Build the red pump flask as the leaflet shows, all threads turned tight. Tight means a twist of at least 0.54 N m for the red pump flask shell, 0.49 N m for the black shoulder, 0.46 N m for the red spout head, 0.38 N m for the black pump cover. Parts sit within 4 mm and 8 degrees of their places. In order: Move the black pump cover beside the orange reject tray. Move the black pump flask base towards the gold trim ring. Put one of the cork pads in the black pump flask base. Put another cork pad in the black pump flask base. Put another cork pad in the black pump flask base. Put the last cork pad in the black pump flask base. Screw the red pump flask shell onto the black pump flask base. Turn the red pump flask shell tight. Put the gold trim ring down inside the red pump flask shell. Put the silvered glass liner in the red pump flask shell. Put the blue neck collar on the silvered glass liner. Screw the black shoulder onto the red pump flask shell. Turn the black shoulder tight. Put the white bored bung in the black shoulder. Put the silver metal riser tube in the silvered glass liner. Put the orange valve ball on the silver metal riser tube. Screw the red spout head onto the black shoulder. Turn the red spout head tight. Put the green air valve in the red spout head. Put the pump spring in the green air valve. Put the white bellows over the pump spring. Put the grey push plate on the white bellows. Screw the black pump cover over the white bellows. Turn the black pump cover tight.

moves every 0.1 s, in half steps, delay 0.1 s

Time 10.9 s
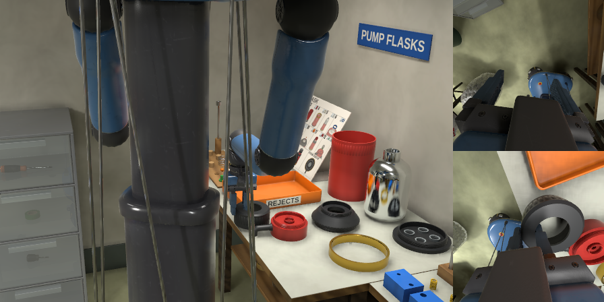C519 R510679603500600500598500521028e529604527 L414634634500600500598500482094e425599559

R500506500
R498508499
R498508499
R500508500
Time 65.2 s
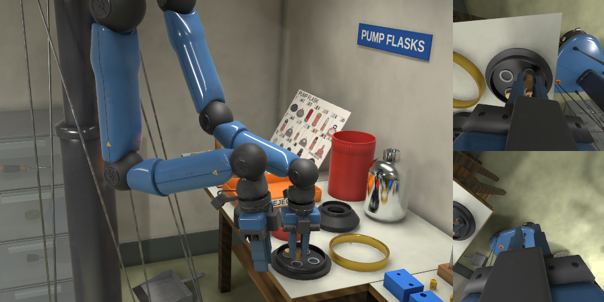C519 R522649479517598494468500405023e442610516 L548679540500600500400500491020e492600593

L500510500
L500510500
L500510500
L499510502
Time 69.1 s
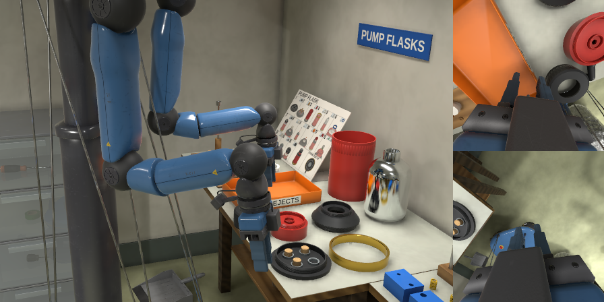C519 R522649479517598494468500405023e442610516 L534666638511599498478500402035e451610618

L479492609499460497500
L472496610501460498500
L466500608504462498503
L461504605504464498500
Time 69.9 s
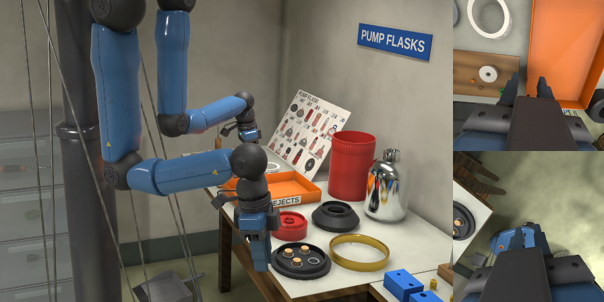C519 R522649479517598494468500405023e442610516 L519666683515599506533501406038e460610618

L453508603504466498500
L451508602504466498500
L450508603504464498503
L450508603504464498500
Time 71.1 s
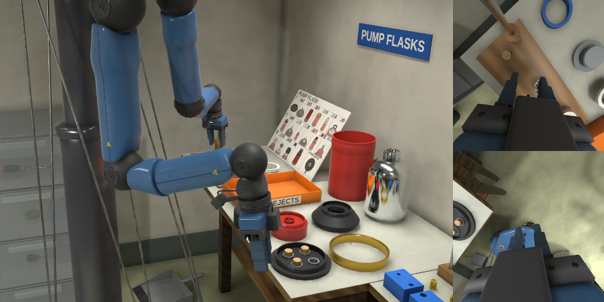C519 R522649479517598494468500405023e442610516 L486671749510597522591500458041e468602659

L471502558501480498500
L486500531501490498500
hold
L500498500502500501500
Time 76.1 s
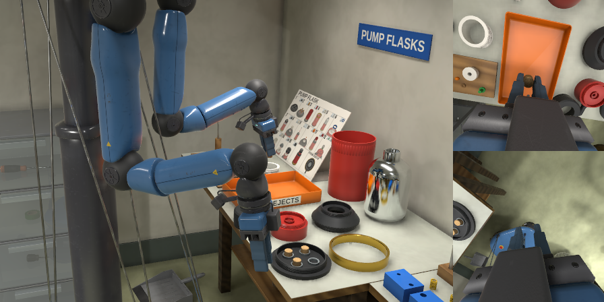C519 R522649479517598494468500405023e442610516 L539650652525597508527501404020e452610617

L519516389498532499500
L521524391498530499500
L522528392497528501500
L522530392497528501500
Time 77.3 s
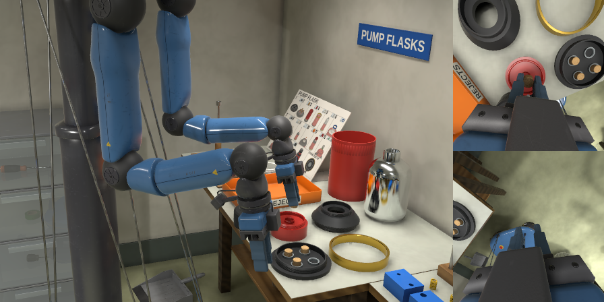C519 R522649479517598494468500405023e442610516 L552666585524597492467500406020e466610619

L521528391497528501500
L521528391499528502500
L522528392500528500500
L522526396498528499500
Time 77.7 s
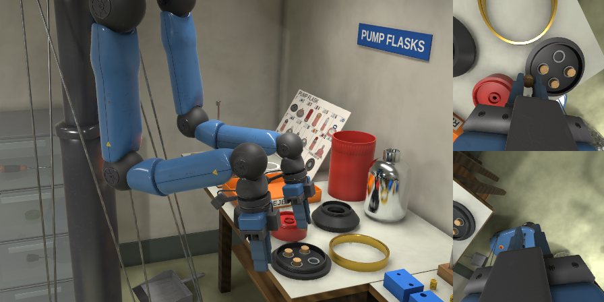C519 R521649479517598494468500405023e442610516 L557672561522597487448500415020e479608610

L516522413498522499500
L510516438498516499500
L504508467
L502500489500504500500
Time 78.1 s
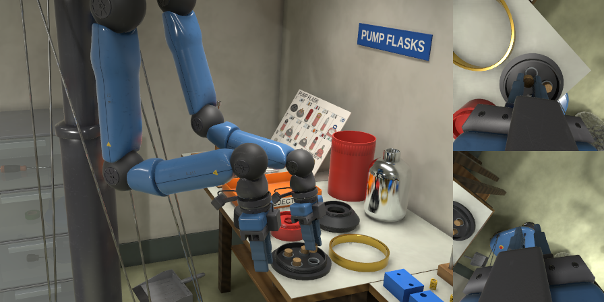C519 R522649478517598494468500405023e442610516 L560677545520597483436500423020e486605602

hold
hold
hold
L500502500
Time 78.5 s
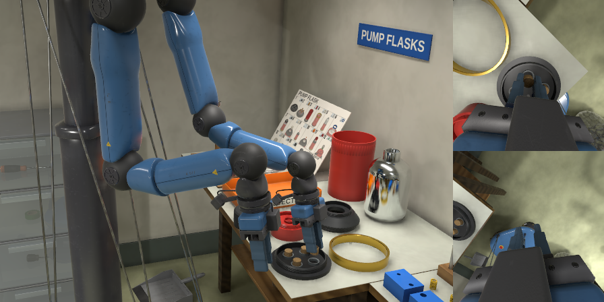C519 R522649479517598494468500405023e442610516 L560677544520597483435500424020e487605602

L501506498
L501508498
L500508500
L499508502
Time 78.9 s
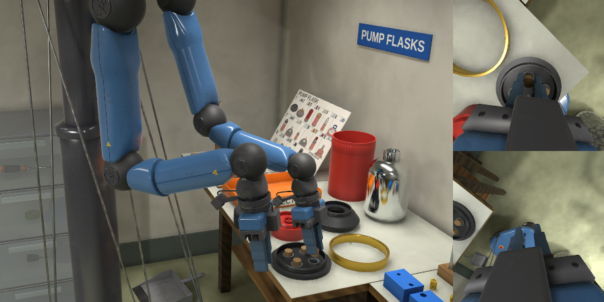C519 R522649479517598494468500405023e442610516 L561678544520597483435500424020e487605602

L499510502
L500510500
L501510498
L500510500
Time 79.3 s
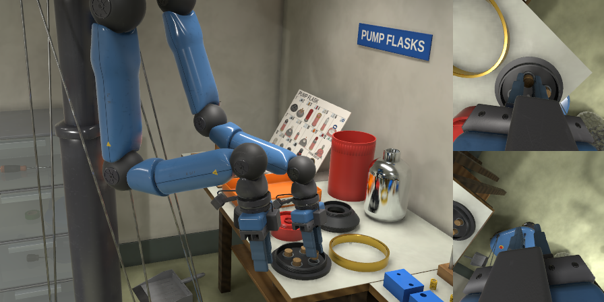C519 R522649479517598494468500405023e442610516 L561681544520597483435500424020e488604601

L500510500
L500510500
L500510500
L500508500
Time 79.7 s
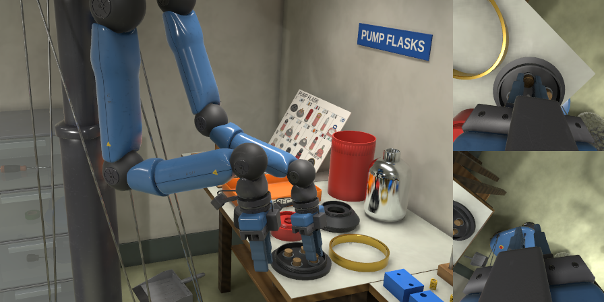C519 R522649479517598494468500405023e442610516 L561683544520597483435500424020e488604601

L500508500
hold
L500500500
hold
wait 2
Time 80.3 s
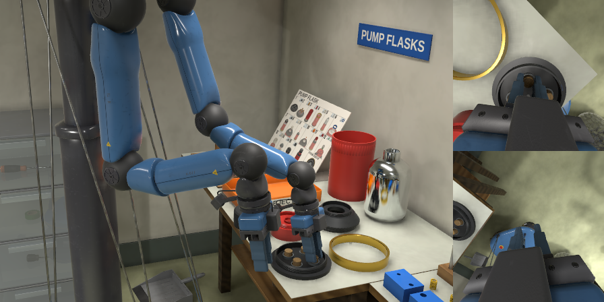C519 R522649479517598494468500405023e442610516 L561684544520597483435500424020e488604601

hold
hold
L500500500500500500510
L498500499500500500508
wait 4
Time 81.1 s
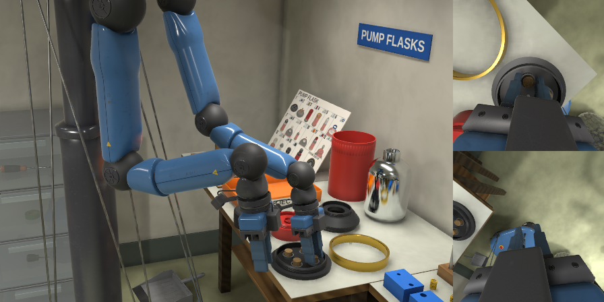C519 R522649479517598494468500405023e442610516 L560684544520597483435500424028e488604601

L500498500
L502480501
L501458503
L507446519501496503500
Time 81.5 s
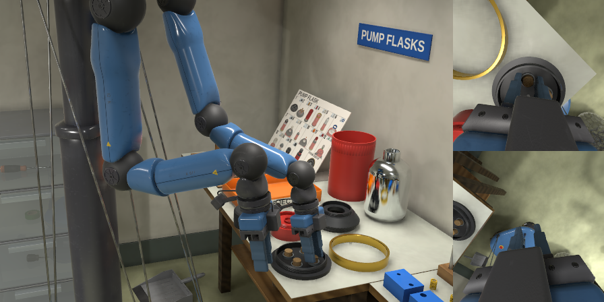C519 R522649479517598494468500405023e442610516 L561679544520597483435500424028e487605602

L517446541501492503500
L528452565502490504500
L535458580504488505503
L540460588503486507500
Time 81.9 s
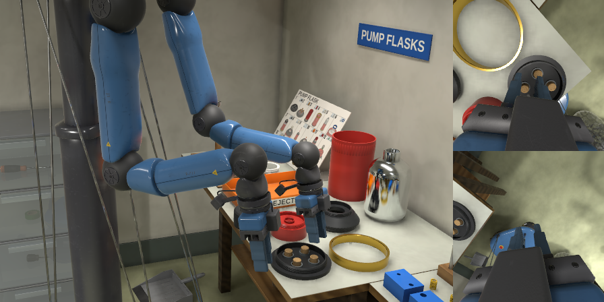C519 R521649479517598494468500405023e442610516 L566669557518597486441500419028e487606606

L540460588503484507500
L540460588504484505500
L540460588504486505500
L540460588504486505500
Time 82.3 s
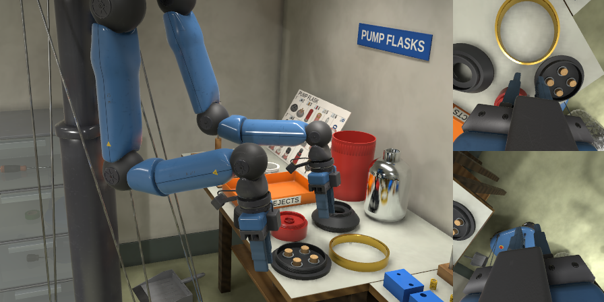C519 R522649479517598494468500405023e442610516 L574661574516598489450499414031e491605610

L540460588504486505500
L538460587504486505500
L538460587504486505500
L538460587504486505500
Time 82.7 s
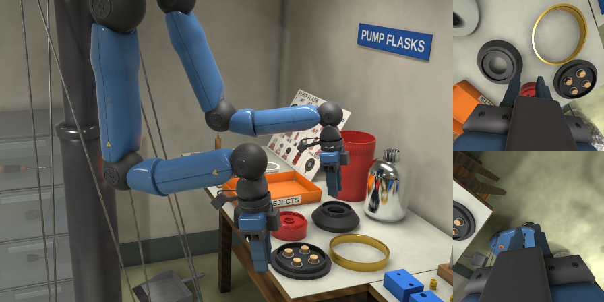C519 R522649479517598494468500405023e442610516 L582652593513599493459499409031e498603614

L540460588503488507503
L540460588503490507500
L538458587503490507500
L538460587503490507500
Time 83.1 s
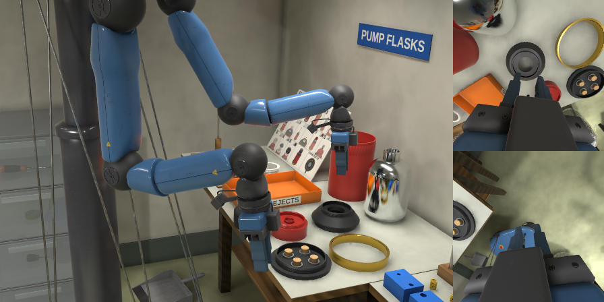C519 R522649479517598494468500405023e442610516 L592642615508600496468499405034e508598620

L538460587503490507500
L538458587503490507500
L538458587501490506500
L538460587502490504500
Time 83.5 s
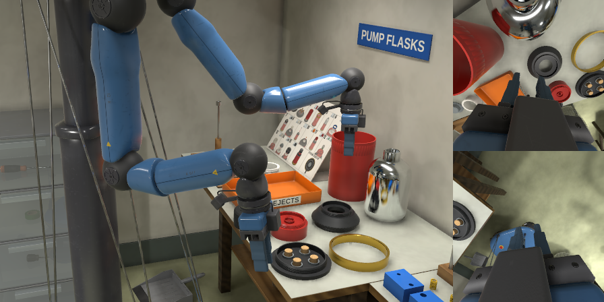C519 R522649479517598494468500405023e442610516 L600633635503600498476499403034e520589627

L536460586504488505500
L531466571504490505500
L524474552502494504500
L513484529
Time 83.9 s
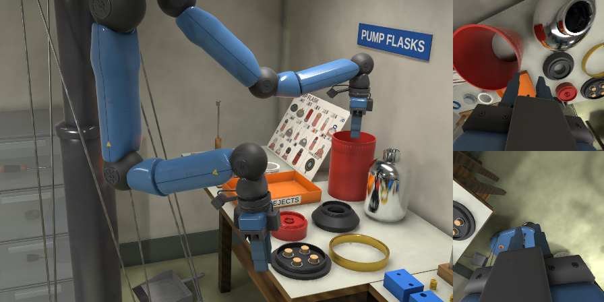C519 R522649479517598494468500405023e442610516 L607626650500600500482500402034e529579635

hold
hold
hold
L500522500
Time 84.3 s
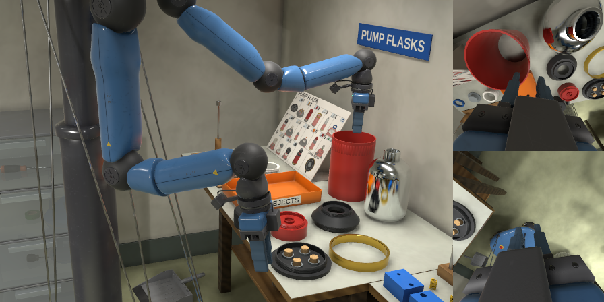C519 R522649479517598494468500405023e442610516 L607625652500600500482500402034e530578635

L500544500
L498552499
L498550499
L498548499
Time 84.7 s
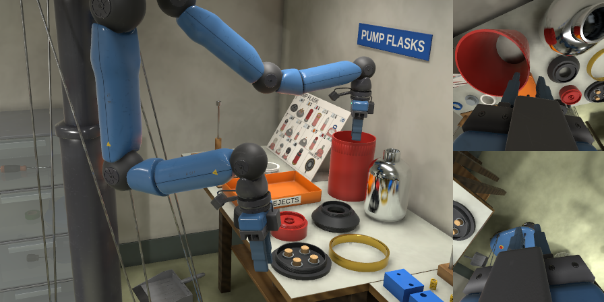C519 R522649479517598494468500405023e442610516 L607634651500600500482500402034e529579635

L500544500
L500540500
L500536500
L500522500
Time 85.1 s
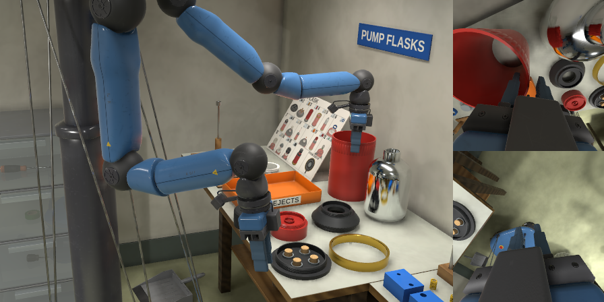C519 R522649479517598494468500405023e442610516 L607644651500600500482500402034e529579635

hold
hold
L497498501500500500465
hold
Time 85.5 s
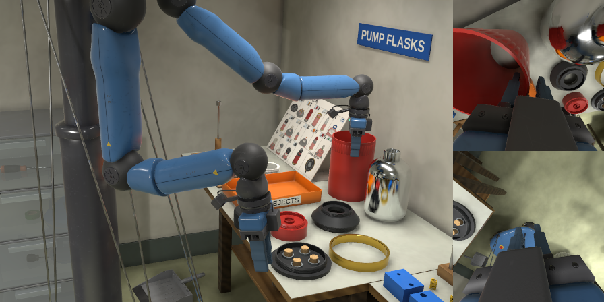C519 R522649479517598494468500405023e442610516 L607646651500600500482500402034e529579635

L500500500
hold
hold
hold
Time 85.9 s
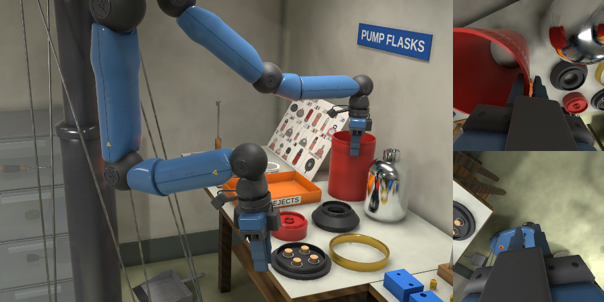C519 R522649479517598494468500405023e442610516 L607646651500600500482500402007e529579635

hold
hold
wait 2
L500492500
L500484500
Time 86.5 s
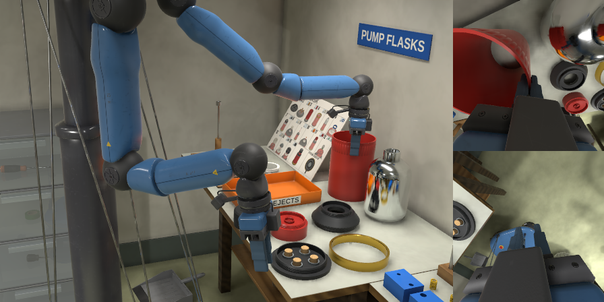C519 R522649479517598494468500405023e442610516 L607646651500600500482500402007e529579635

hold
hold
L500494500
L500494500
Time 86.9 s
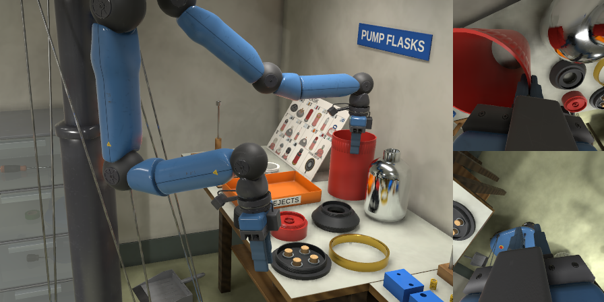C519 R522649479517598494468500405023e442610516 L607644651500600499482499402007e529579635

hold
hold
R500490500e500492500 L500490500e498492499
R498476499e500476500 L500474500e498478499
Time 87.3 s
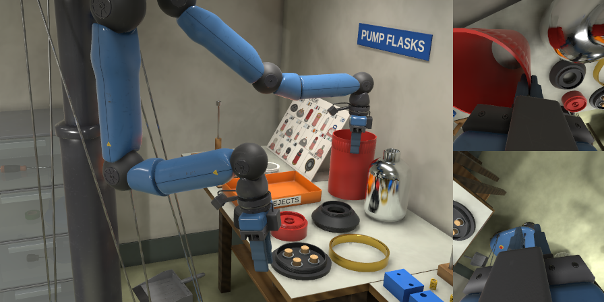C519 R522649479517598494468500405023e442610516 L607643651500600499482499402007e529578635

R498462499e500464500 L500458500e498464499
R498452499e501458498 L497448501e498462499
R500450500e503458499 L497448501e498460499
R500454500e501458498 L498452499e498460499
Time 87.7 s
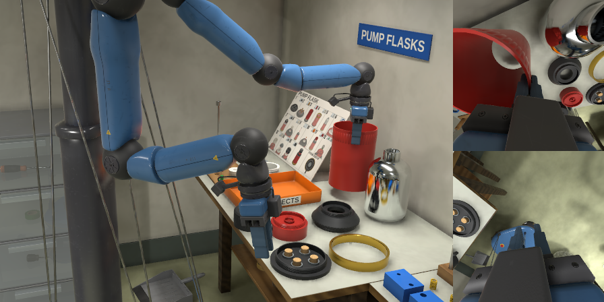C519 R522637479517598494468500405023e442601515 L607632651500600500482499402007e529570635

R500456500e500458500 L500454500e500460500
R500458500e500460500 L500456500e500460500
R498462499e500460500 L500460500e500460500
R498460499e500460500 L500458500e500460500
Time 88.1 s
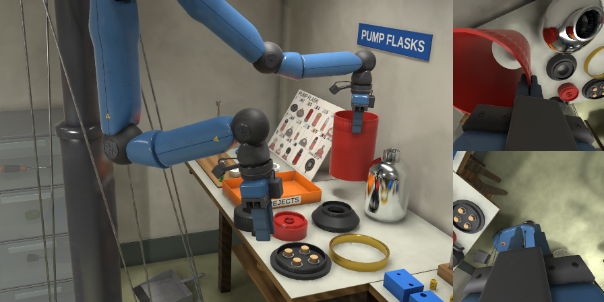C519 R522629479517598494468500405023e442592515 L607624651500600499482499402007e529561635

R497464501e497460501 L500462500e500460500
R499478502e496464502 L500474500e500464500
hold
hold
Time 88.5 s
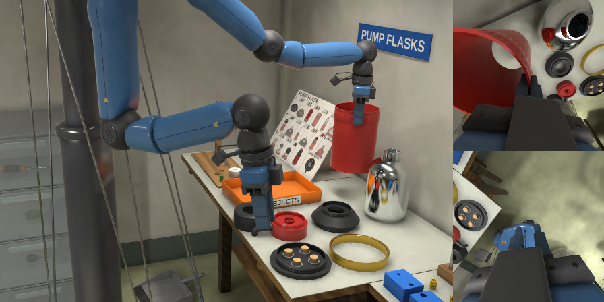C519 R522625479517598494468500405023e442585516 L607619651500600499482499402007e529554635

R498498499
hold
hold
L488496478503482499500
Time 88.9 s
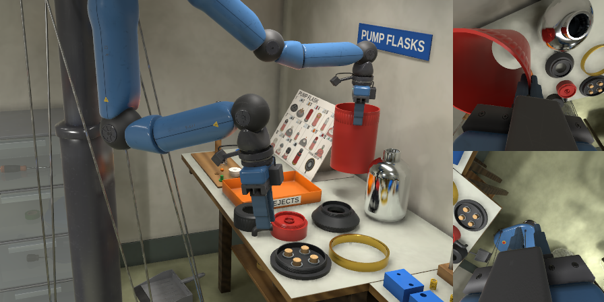C519 R522625479517598494468500405023e442586516 L607619651500600499482499402007e529554635

L476496452503462499500
L466498430501450498500
L463496419501442498500
L461498415500438500500
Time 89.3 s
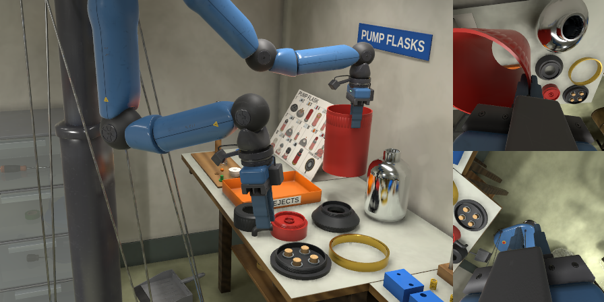C519 R521624479517598494468500405023e442586516 L600619635500600500525500403007e521563628

L463498416500436500500
L462500418502436501500
L462498418502438501500
L461498415500440500500
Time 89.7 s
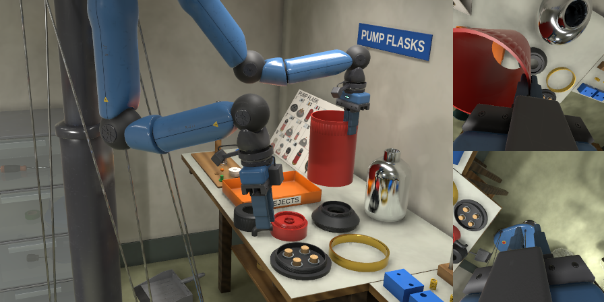C519 R522624479517598494468500405023e442586516 L593619619500600501562501422007e513570620

L461498415500440500500
L461498415500440500500
L461498415502440501500
L460500416502440501500
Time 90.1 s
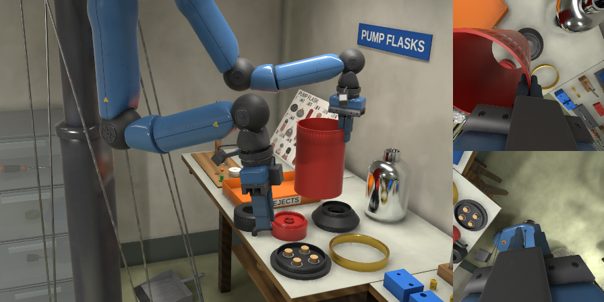C519 R521624479517598494468500405023e442586516 L583619598500600501593500463007e506574613

L462502418500440500500
L462510418500440500500
L463518419500438500500
L464528421502436501500
